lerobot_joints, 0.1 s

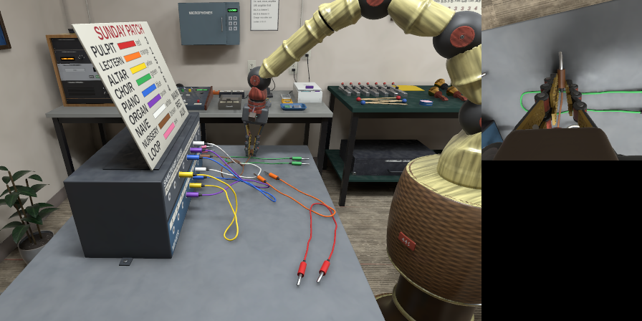R joints 44 30 25 75 -1 43 73, 528 -485 27, 7 -8 -99, -89 44 -10, 12. Torso joints 183. Base. Camera 894 553 494, -27 -87 -42, -95 30 -1
{"j1.pos": 44.0, "j2.pos": 29.7, "j3.pos": 25.4, "j4.pos": 75.3, "j5.pos": -1.1, "j6.pos": 43.1, "j7.pos": 73.2, "grip.pos": 9, "t1.pos": 183.2, "forward.pos": 0.0, "left.pos": 0.0, "turn_left.pos": 0.0}

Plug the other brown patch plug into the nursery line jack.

{"j1.pos": 43.2, "j2.pos": 28.0, "j3.pos": 23.9, "j4.pos": 75.2, "j5.pos": -0.5, "j6.pos": 47.0, "j7.pos": 65.0, "grip.pos": 0, "t1.pos": 183.3, "forward.pos": 0.1, "left.pos": 0.0, "turn_left.pos": 0.0}
